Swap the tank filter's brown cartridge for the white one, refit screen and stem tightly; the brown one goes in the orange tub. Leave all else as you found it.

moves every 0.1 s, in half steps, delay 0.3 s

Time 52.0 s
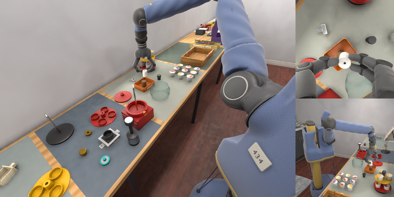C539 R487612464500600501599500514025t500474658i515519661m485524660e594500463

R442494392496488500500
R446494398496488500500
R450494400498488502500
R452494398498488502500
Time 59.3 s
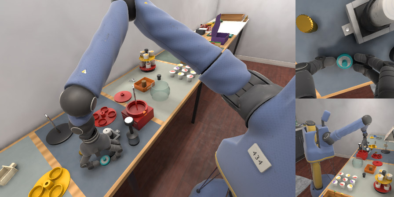C539 R446640321500600500589500546047t500465658i515534660m485534660e484506409

hold
Rt500505500i500495500m500496500
Rm500496501
Rt500499501i500496501m500496501
Rt500500499i500499500m500499500
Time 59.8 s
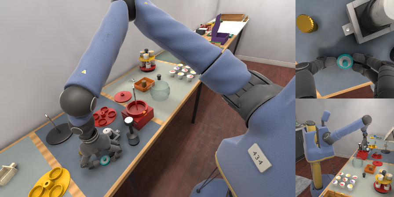C539 R445640321500600500589500546039t500468658i515529660m485530659e484506409

Rt500502499i500499499m500499499
R502502498t500505498i500498499m500498499
hold
R502490498t500505499i500496499m500496499
R502474498
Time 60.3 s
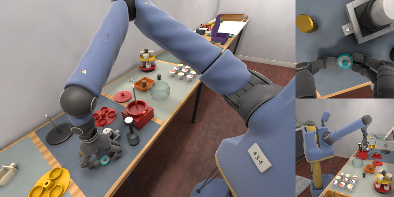C539 R446640321500600500589500546036t500469658i515527659m485528659e484506409

R502454504500494500500e519488517
R501434516500486500500e531480525
R501426534500478500500e543474536
R500428554500472500500e552478546
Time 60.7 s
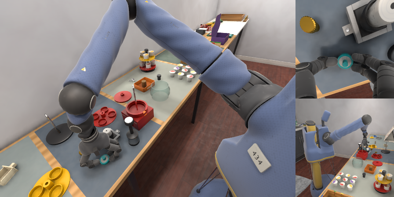C539 R446637321500600500589500546035t500470658i515527660m485528659e485504409

R499440570502468500500e556486554
R497448576502466500500e554494554
R497462576502470500500
R499478570502476500500
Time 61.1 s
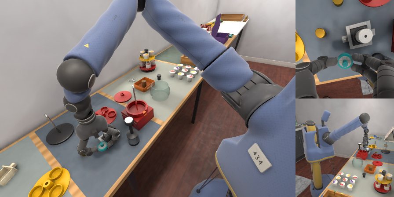C539 R445623330500600499579500562035t500470658i515527660m485528659e494499417

R500498554502482500500
R499514530502490500500
R500518510502496500500
R502510500
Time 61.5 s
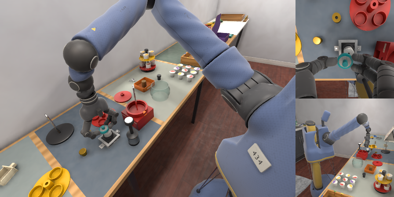C539 R445616346500600499564501577035t500470658i515527660m485528659e506498429

hold
hold
hold
R502510500
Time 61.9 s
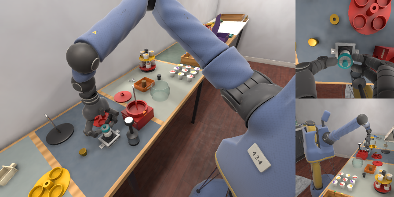C539 R444620349500600500561500579035t500470658i515527660m485528659e507500431

R500520498
R500524498
R502518498e490520508
R504508500
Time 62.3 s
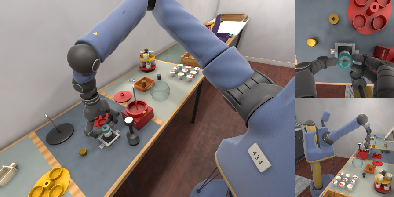C539 R445621349500600500561500579035t500470658i515527660m485528659e506500431

hold
hold
hold
R502498498500498500500t500504499i500497499m500497499
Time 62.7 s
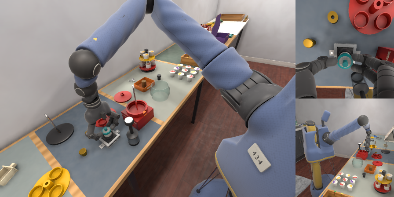C539 R444625349500600500561500579035t500470658i515527659m485528659e504503432

Rt500501500i500499500m500499500
R502498498500498500500t500499500i500501500m500501500
Rt500498500i500502500m500502500
R502498498500498500500t500496500i500503500m500503500
R502496498500496500500t500496501i500504500m500504500
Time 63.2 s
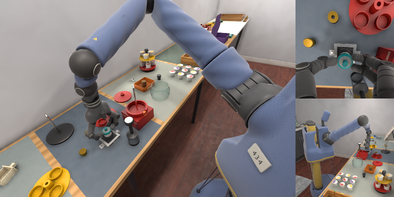C539 R444625349500600500561500579035t500470658i515527660m485528660e505503432

R502480498t500497500i500504500
R504460498i500503500
R510440496500496500500i500502500m500502500
R520424495500488500500
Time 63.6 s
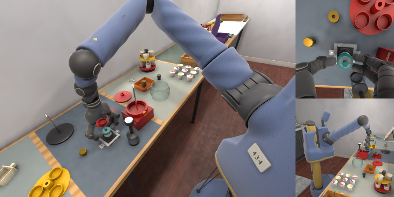C539 R444625349500600500559500581042t500466658i515530660m485531660e505503432

R548416490502476500500e542470512
R577416487502464500500e551472518
R593422484500458498500e557474520
R599430482500456498500e559472518
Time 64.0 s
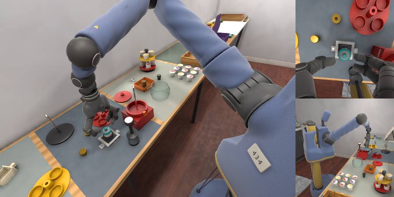C539 R446613349500600499555501583046t500465658i515533660m485533660e510497432

R591448482500462498500e562460507
R577470485500472498500e554464502
R552496490500482496500
R530516495500490496500
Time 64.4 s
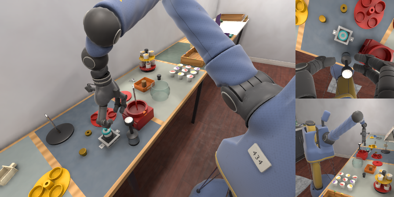C539 R465597346499600500529500596046t500465658i515533660m485534660e523490436

R512516496
hold
R504496498500500500500
R504496498
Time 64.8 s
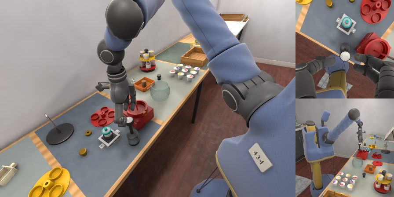C539 R477595344500600500514500599046t500465658i515533660m485534660e530486436

hold
hold
hold
R502500496
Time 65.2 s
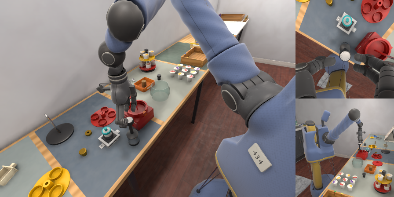C539 R477596344500600500513500599046t500465658i515533660m485534660e530486436

hold
hold
hold
R500510502
R498524502
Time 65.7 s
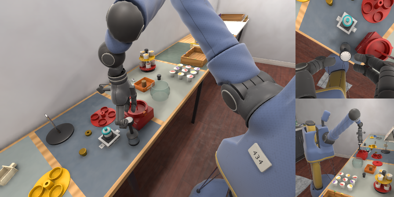C539 R477596344500600500513500599046t500465658i515533660m485534660e530486436

R498532502
R500530500
R502524498
R502518496
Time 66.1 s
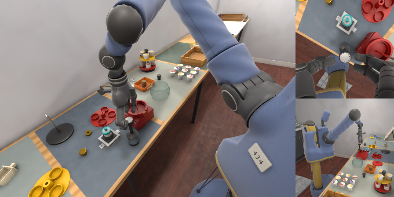C539 R476599344500600500513500599046t500465658i515533660m485534660e528487436

R504508498
hold
hold
hold
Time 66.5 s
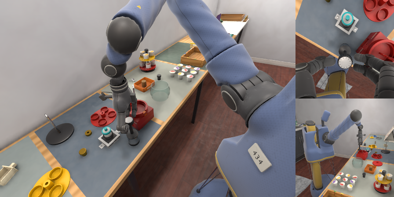C539 R476605344500600500513500599046t500465658i515533660m485534660e525489436

Rt500503500i500496500m500496500
Rt500504500i500495500m500495500
R502498498
Rt500505500i500495500m500495500
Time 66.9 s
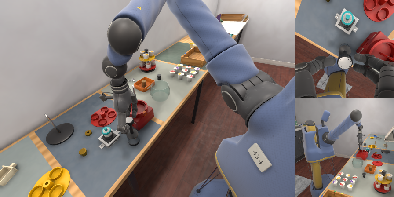C539 R476606344500600500513500599046t500465658i515533660m485534660e526489436

Rt500505500i500495500m500495500
Ri500495500m500495500
Rt500498500i500495500m500495500
Rt500504498i500496499m500496499
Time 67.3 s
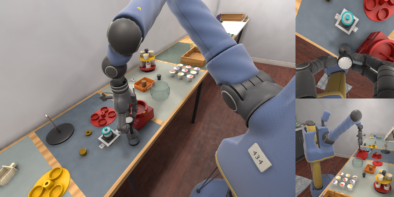C539 R476606344500600500513500599035t500470658i515527660m485528660e525489436

Rt500511495i500492496m500492496
Rt500517492i500489494m500489494
R502494498
R502480498t500517493i500486494m500487494
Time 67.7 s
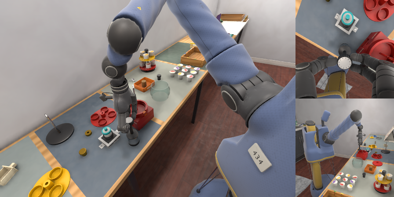C539 R476606344500600500513500599031t500471658i515524660m485524660e526489436

R498462498500498500500t500516493m500486494e514498507
R486440499500490500500e518490501
R472426501500482500500i500485493e520480493
R452422504500478500500e513472483
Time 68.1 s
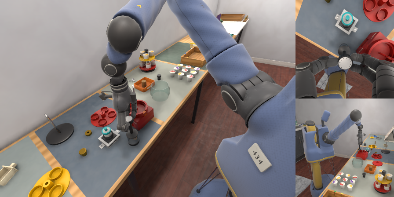C539 R476603344500600500513500599029t500473658i515525660m485525660e526488436

R434428507500474500500e501472474
R421436511502472500500e491472466
R417446511502472500500
R419460511502476502500
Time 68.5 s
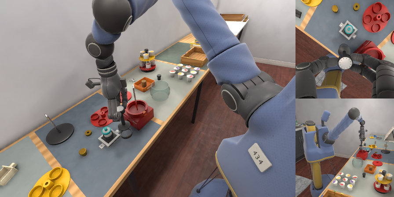C539 R468588345500600499499501600029t500473658i515525660m485525660e530484434

R430476509502480502500
R456500506500486502500
R478516501500492502500
R494514502
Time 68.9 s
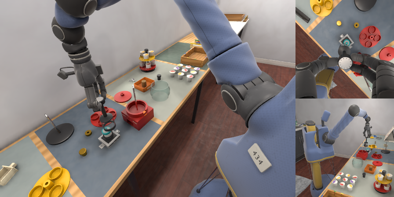C539 R450578348501600500480500598029t500473658i515525660m485525660e528477425

hold
hold
hold
R500512500
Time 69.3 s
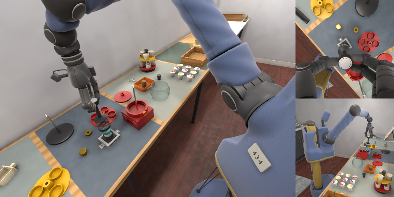C539 R444580349501600500474500597029t500473658i515525660m485525660e524477422

R498526504e484520511
R498534504e481524515
R502536500e483524513
R504536498
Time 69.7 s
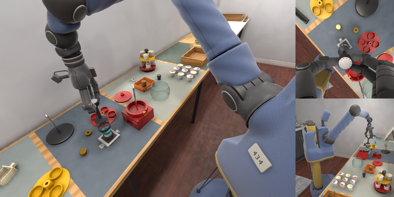C539 R444582349500600500474500597029t500473658i515525660m485525660e524477423

R504534498
R502528498
R502520498
R502508498
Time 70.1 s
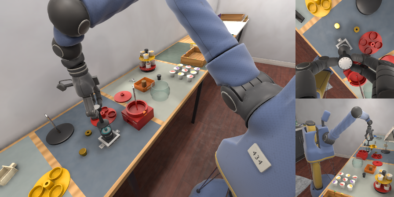C539 R444591350500600500475500597029t500473658i515525660m485525660e520481425

R502500498
hold
hold
R502498500500524500500
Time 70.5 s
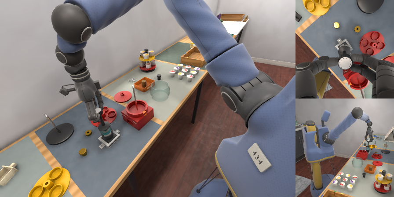C539 R444595350500600500474500597029t500473658i515524660m485525660e519483425

R502500500500550500500
R502500498500572502500e489520516
R502500498500586502500
R502500498498592500500
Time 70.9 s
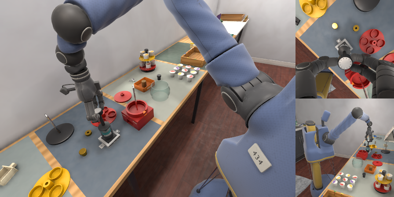C539 R444595350500600500486500599029t500473658i515524660m485525660e519483425

R502500498498594500500e489524514
R502500496500596502500
R502500496500596502500e489522514
R502500496500594502500
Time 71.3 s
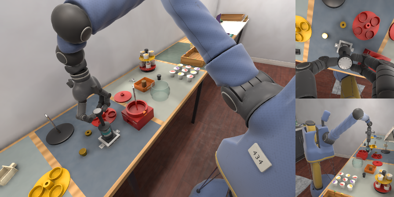C539 R444595350500600500548500588029t500473658i515524660m485525660e517486427

R502498496498594502500
R502498496498594502500e493524516
R504498496500594502500
R504498496500594502500t500515494i500485493
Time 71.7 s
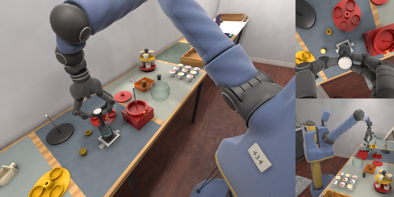C539 R444595349501600501594499535029t500473658i515524660m485525660e515489428

R502498496500594504500e493520514
R502498498500594502500
R502500500500594502500
R502500498502594502500e494518510
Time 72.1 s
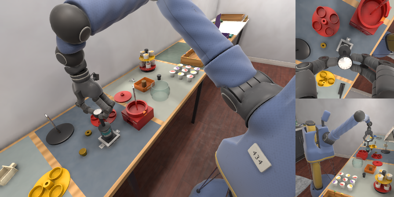C539 R444595349501600500594499465029t500473658i515524660m485525660e514491430

R504498498502592502500e502498500
R504498498500590502500e510486496
R504498498500590502500
R502498498502592502500
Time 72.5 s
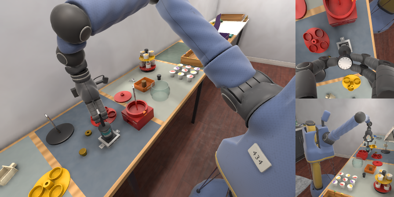C539 R444595349500600500548500412029t500472658i515524660m485524660e513494431

R502500500502592500500e490516506
R504498498500592500500
R504498498500592500500
R504498498502580500500e502492494
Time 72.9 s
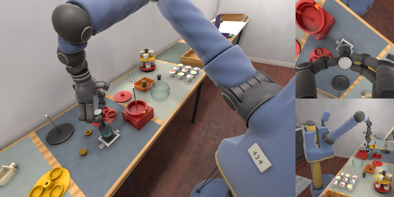C539 R445595349500600500481500402029t500472658i515524660m485524660e514492431

R502498498502562500500e513470483
R502498498502536500500
hold
hold
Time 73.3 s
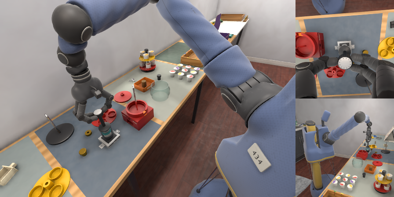C539 R445596349500600500426500432029t500472658i515524660m485524660e514493431

R502498500500498500500t500513495i500488494m500488495
R504498498t500505498i500495498m500495498
R504498498500496500500t500499500i500501500m500501500
R502498496502494500500t500498500i500502500m500502500
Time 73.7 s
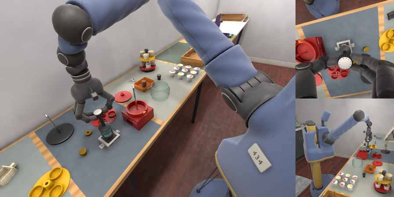C539 R445596349500600500420500440029t500472658i515524660m485524660e515490430

R502498498502492500500t500497500i500503500m500503500
R502498498500486498500t500496500i500504500m500504500
R504498498500468498500t500494501i500506500m500507500
R502498498500450500500t500496500m500505500e508486492
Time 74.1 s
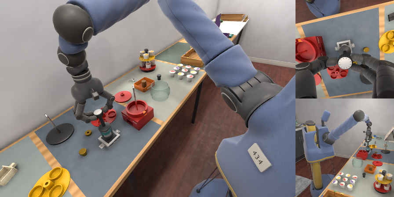C539 R445596349500600500422500438033t500470658i515526660m485526660e515490430

R502496498500430500500t500499500
R504494498500412500500
R502496498500406500500
R502498500500404500500
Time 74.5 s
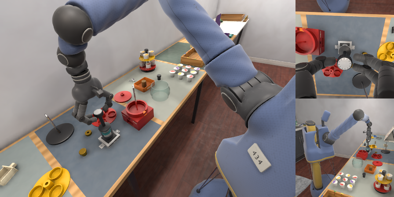C539 R445596349500600500443500418044t500465659i515531660m485532660e516488428

R500498498500404500500
R502496498500404500500
R502496498500404500500
R502496498500406500500
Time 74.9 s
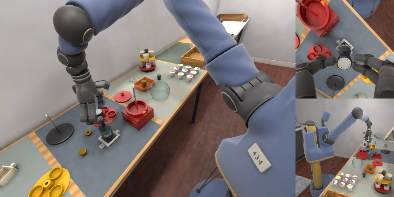C539 R445596349500600500512500401044t500466659i515532660m485532660e518484426

R500496496500406500500e502492494
R502496498500404500500
R502498498500404500500
R502498498500404500500
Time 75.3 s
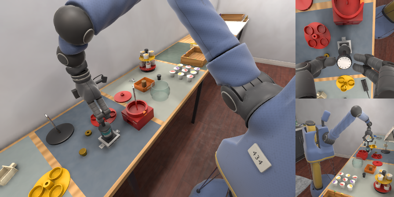C539 R445596349500600500575500433044t500466659i515532660m485532660e521479422

R502498498500404500500
R502496496500404500500e504488490
R502496498500406500500
R502496498500406500500
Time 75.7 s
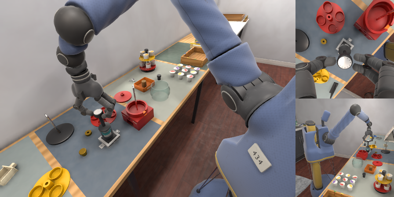C539 R445596349500600500600500501044t500466659i515532660m485532660e522476420

R504496498500404500500
R504496496500404500500e506488488
R502496496500404500500
R502498498500404500500
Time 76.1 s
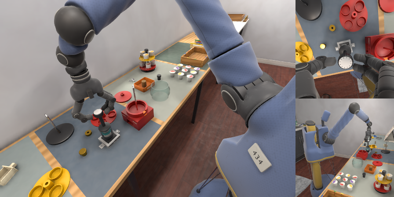C539 R444596348500600500574500567044t500466659i515532660m485532660e524472416

R504496498500408500500e506492490
R504498500500422500500e493514514
R502498498500440500500e483532531
R502498500500468500500
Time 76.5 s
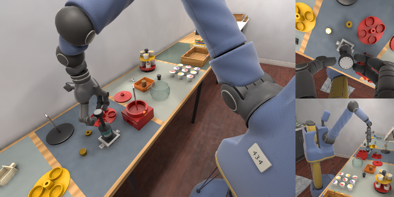C539 R445596348500600500511500599044t500466659i515532660m485532660e526468412

hold
hold
hold
R502498498500500500500
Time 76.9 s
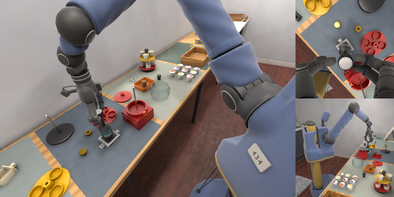C539 R445596348500600500475500597044t500466659i515532660m485532660e525471415

hold
Rt500507500i500495500m500495500
hold
Ri500495500m500495500
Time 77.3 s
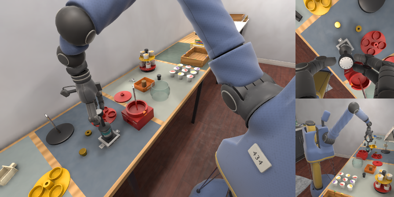C539 R445596348500600500475500597044t500466659i515532660m485532660e525471415

Rt500503500i500495500m500495500
Rt500499500i500499500m500495500
Rt500500499i500498499m500498499
Rt500507496i500493497m500494497
Rt500513493i500489495m500490495
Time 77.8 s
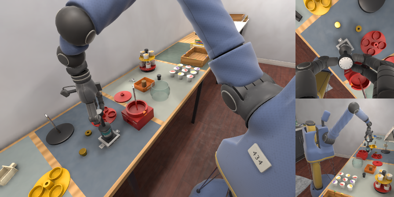C539 R445596348500600500475500597032t500472659i515527660m485527660e525471415

R502496498500512500500t500510496i500492497m500493497e485520519
R502496498500534500500t500511496i500490497m500491497
R502498500500560500500m500490497e485526521
R502498498500582500500t500512495i500489496m500489496
R502496498500594502500t500515493i500487495m500487495
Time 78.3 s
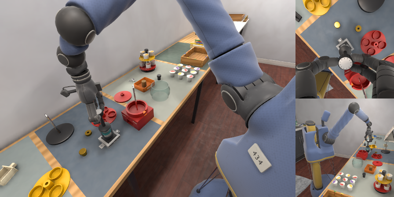C539 R445596348500600500478500598029t500474657i515525659m485525659e524472417

R502496498502598502500i500487494m500487494
R502496498500598500500e483522515
R502498498500598500500
R502498500500598500500
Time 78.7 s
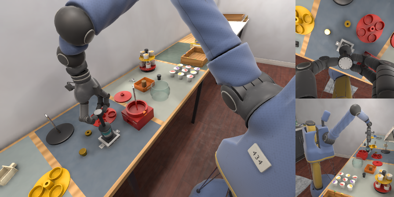C539 R445596348500600500534500594028t500474658i515525660m485525660e522476420

R502496498500594500500e489522516
R502496498500594500500
R502498498500594500500
R504498500502594500500
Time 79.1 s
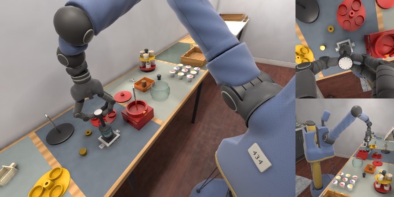C539 R445596348500600500589500545028t500474658i515525660m485525660e520480423

R504496498502592500500e489520514
R502496498500592502500
R502498500500594500500
R504498498500594500500
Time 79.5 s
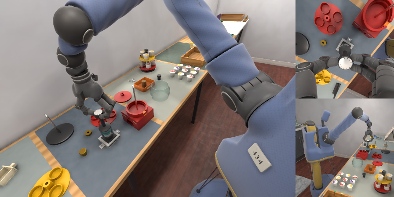C539 R445596349500600500597500476028t500474658i515525660m485525660e518483425

R504498496500592500500e489520514
R504496498500592500500
R504496498500594500500
R504496498500594500500e492520512
